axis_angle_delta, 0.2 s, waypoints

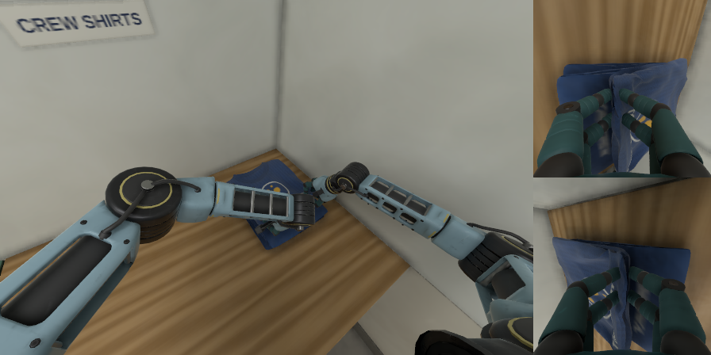R 565 -244 100, 48 23 -85, -76 -38 -53, 4, tips 18 -7 128, 19 14 129, -19 12 129, -19 -8 128. L 482 -76 101, 48 24 -84, 76 38 54, 4, tips 20 2 129, 19 -18 131, -19 -14 129, -19 5 127. Base. Camera 135 -14 656, 69 -10 -71, -14 -99 0

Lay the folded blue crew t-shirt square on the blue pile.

right position: -1.1 -0.5 -1.3; rotation: -0.57 0.81 0.14 1.1; gripper: 0.0; thumb: 0.0 1.8 -1.0; index: 0.0 -2.8 -1.6; middle: 0.0 -2.7 -1.5; ring: 0.0 2.4 -1.5
left position: -1.1 -0.6 -1.3; rotation: -0.55 0.83 0.00 1.4; gripper: 0.0; thumb: -0.1 -1.8 -1.2; index: 0.0 3.3 -1.8; middle: 0.0 2.6 -1.5; ring: 0.0 -2.3 -1.5
base: 0.0 0.0 0.0
